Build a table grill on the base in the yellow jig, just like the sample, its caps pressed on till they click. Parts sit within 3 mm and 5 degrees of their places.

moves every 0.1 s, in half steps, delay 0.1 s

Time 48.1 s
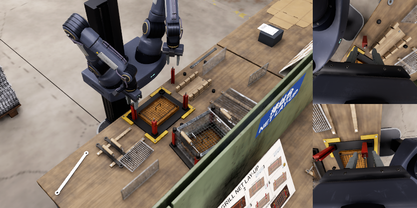C548 R455828541499600500428500570044e404713557 L510819612499600499598501479044e507711674

R499550502
R500540504
R500526504499500497500
R499510502
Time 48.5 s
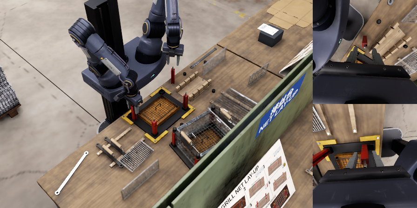C548 R455837542500600500428500570044e410715552 L510819612499600499598501479044e507711674

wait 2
R499498502500500500460
R499500502500500500460
R499500502500500500460
hold
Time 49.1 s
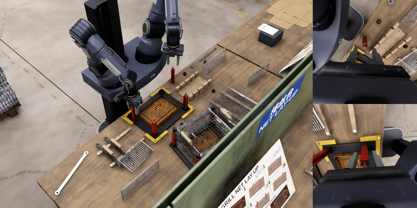C548 R455838541500600500428500570044e410715551 L510819612499600499598501479044e507711674

hold
R497498501500500500467
hold
R499498502
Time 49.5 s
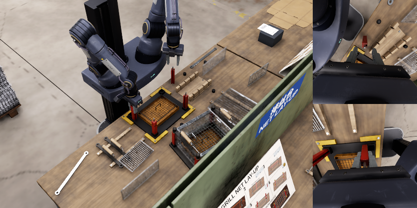C548 R455837541500600500428500570020e410715551 L510819612499600499598501479044e507711674

hold
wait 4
R499482502
R497464503
R492448510
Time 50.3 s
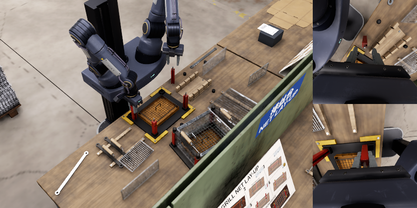C548 R455835541500600500428500570020e407714554 L510819612499600499598501479044e507711674

R484446517
R478472521
R479504519
R489518511
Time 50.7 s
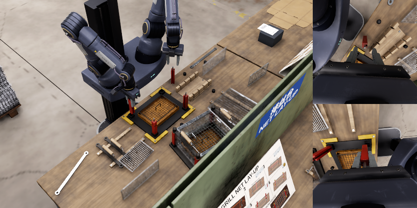C548 R452828545500600500428500570020e400713561 L510819612499600499598501479044e507711674

R495518507
hold
hold
hold
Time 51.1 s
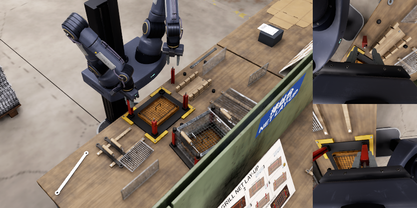C548 R451831546500600500428500570020e401713559 L510819612499600499598501479044e507711674

hold
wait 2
R498502499
R498504499
R499506502
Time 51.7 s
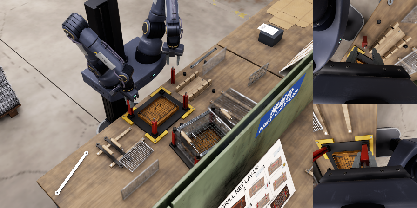C548 R451831546500600500428500570020e402713559 L510819612499600499598501479044e507711674

R499510502
R499512502
R499514502
R499512502498500499500
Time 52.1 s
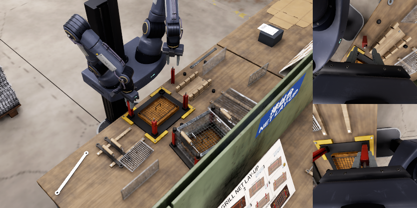C548 R451834546500600500428500570020e404714557 L510819612499600499598501479044e507711674

R500508500
hold
hold
hold
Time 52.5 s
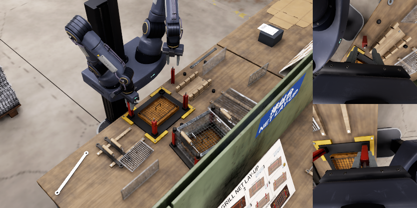C548 R451835546500600500428500570020e405714556 L510819612499600499598501479044e507711674

R499502502 L497510501500496500500
R499508502 L497524501501492498500
R498510499 L498548499501490498500
R498510499 L498566499502490501500
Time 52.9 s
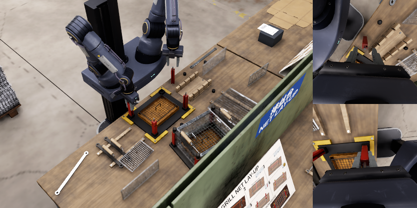C548 R451837546500600500428501570020e407714555 L509825612500600500599500484044e509711668

L497574501
L499568502
L499546502
L499528502
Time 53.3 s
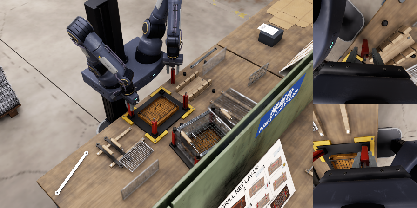C548 R451838546500600500428500570020e407714554 L509839612499600501599501486044e515714652

L499510502499500497500
L499502502
hold
R499502502500500500516 L497498501500500500460
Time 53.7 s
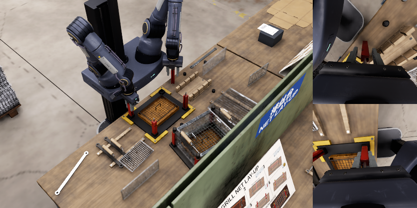C548 R451838546500600500428500570020e407714554 L509840612500600500599500486044e515714650

L497498501500500500460
L500500500500500500460
hold
L499498502500500500469
hold
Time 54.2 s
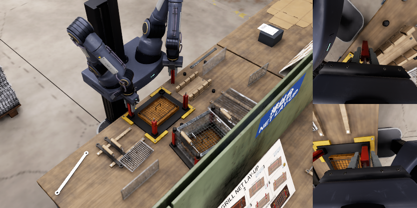C548 R451838546500600500428500570036e408715554 L509841612500600500599500486020e515714650

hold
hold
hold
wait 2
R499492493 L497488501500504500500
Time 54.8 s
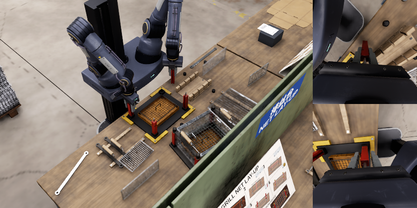C548 R451838546500600500428500570036e407715554 L509840612500600500599500486020e515714650

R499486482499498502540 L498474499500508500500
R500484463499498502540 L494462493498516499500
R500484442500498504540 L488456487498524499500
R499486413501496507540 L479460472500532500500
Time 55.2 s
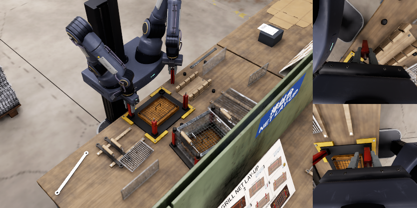C548 R451835540499600500428499569037e406715553 L509834611500600500597499477021e513712658

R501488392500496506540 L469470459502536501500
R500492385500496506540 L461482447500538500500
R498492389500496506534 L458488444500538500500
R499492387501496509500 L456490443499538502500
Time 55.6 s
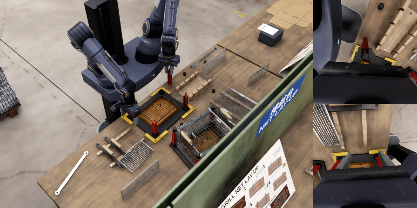C548 R451833517494600501426495567097e410719545 L502829601501600500588499452020e513713652

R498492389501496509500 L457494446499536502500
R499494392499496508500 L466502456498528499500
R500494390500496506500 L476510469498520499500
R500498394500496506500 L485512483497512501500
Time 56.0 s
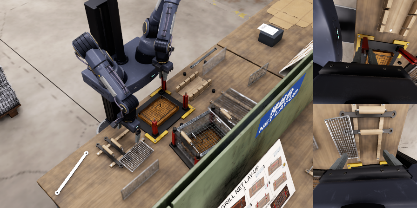C548 R451832496488599502424490565110e414724537 L495828591500600500575500434020e513714643

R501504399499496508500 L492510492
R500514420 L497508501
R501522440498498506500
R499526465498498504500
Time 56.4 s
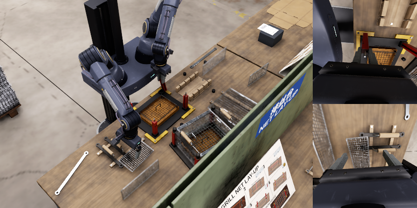C548 R451834473483599502423485563110e422737525 L493830588500600500572499430020e513715640

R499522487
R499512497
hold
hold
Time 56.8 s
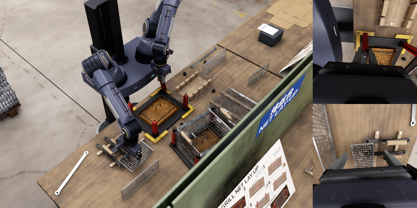C548 R451838469482598502423485562110e423739523 L492830588500600500572499430019e513715640

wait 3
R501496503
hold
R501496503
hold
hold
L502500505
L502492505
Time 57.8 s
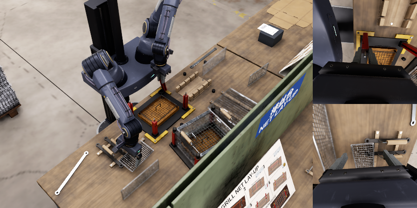C548 R451838469482598502423485562110e423739523 L492830588500600500571499430019e513715640

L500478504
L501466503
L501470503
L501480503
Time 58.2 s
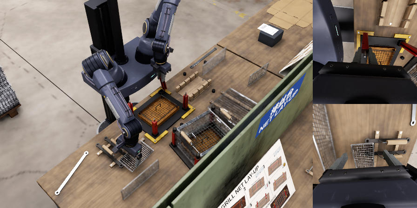C548 R451838469482598502423485562110e423739523 L493825589500600499572499430019e513714645

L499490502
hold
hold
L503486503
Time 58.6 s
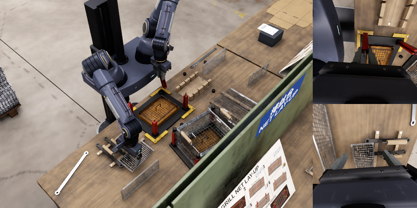C548 R451838469482598502423485562110e423739523 L493823589500600499572500430019e513714645

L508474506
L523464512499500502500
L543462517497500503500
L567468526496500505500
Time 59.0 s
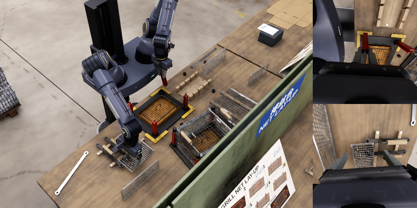C548 R451838469482598502423485562110e423739523 L495819589499600499572500430019e513713650

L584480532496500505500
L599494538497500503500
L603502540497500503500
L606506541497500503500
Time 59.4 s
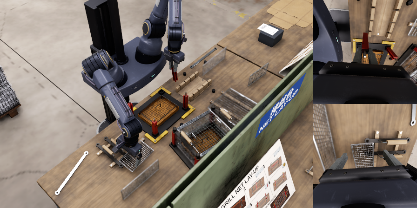C548 R451838469482598502423485562110e423739523 L515815597495600496572500430019e514713666

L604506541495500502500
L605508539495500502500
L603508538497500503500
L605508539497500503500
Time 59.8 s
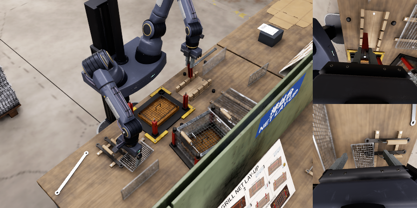C548 R451838470482598502423485562110e423739523 L538816605492599492572500430019e516714669

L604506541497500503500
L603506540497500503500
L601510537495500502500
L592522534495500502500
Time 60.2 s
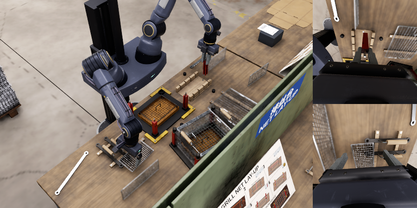C548 R451838470482598502423485562110e423739523 L560818613489599489572500430019e524718668

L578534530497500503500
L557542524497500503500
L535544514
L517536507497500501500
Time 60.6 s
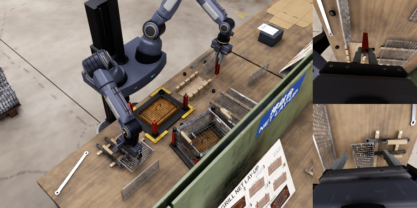C548 R451838470482598502423485562110e423739523 L576826619487598486571500430019e533724666

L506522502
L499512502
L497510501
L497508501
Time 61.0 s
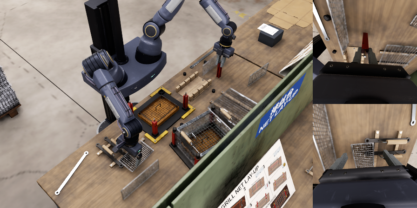C548 R451838470482598502423485562110e423739523 L577831619486598486571500430019e536725665

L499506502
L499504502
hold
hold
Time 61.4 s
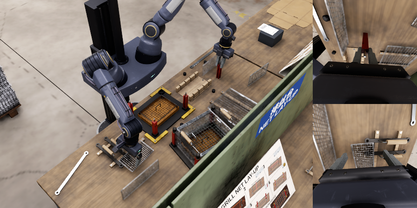C548 R451838470482598502423485562110e423739523 L577832619486598486571500430019e536726665

hold
L499500502500500500525
hold
hold
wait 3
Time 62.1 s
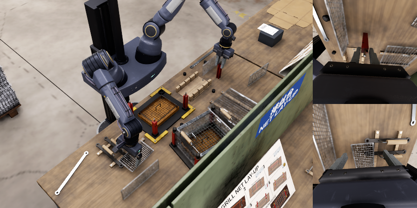C548 R451838470482598502423485562110e423739523 L577833619486598486571500430041e537726665

hold
hold
hold
L498498499
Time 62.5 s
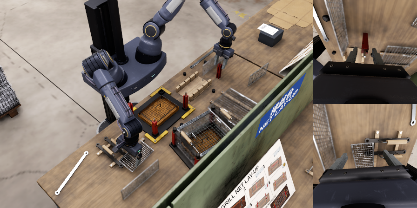C548 R451838470482598502423485562110e423739523 L577833619486598486571500430044e537726665

hold
L497498501
L497498501
hold
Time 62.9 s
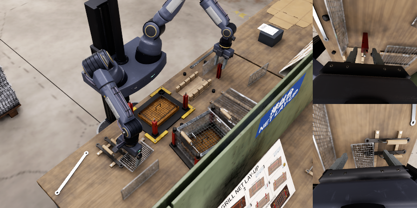C548 R451838470482598502423485562110e423739523 L577832619486598486571500430044e536726665

hold
L501506503504500495500
L502514505508500490500
L501526507514500486500
